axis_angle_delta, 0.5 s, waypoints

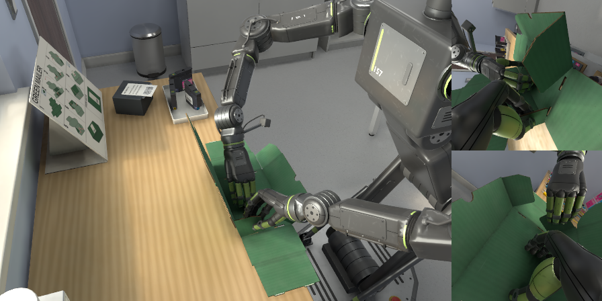R 461 -31 817, 0 1 -100, 2 100 1, 75, tips 16 0 124, 21 91 125, 5 90 125, -12 91 122, -28 92 108. L 480 111 855, 62 -9 -78, 12 99 -2, 0, tips 14 -37 124, 22 -50 126, 5 -51 124, -12 -50 122, -28 -49 110. Base. Camera 723 672 1641, -21 -72 -66, -96 29 -1

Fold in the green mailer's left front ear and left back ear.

right position: -0.1 -0.3 -1.2; rotation: 0.20 0.77 -0.61 0.2; gripper: 7.1; thumb: -0.1 0.5 0.0; index: 0.0 -0.1 0.0; middle: -0.1 0.1 0.1; ring: 0.0 0.0 0.0; little: -0.1 0.1 0.0
left position: -1.0 0.2 -1.1; rotation: 0.16 -0.94 0.31 4.9; gripper: 0.0; thumb: 0.5 -2.1 -0.8; index: -0.2 1.1 -0.5; middle: -0.1 0.2 -0.2; ring: 0.1 0.4 -0.2; little: 0.1 0.1 -0.1
base: 0.0 0.0 0.0
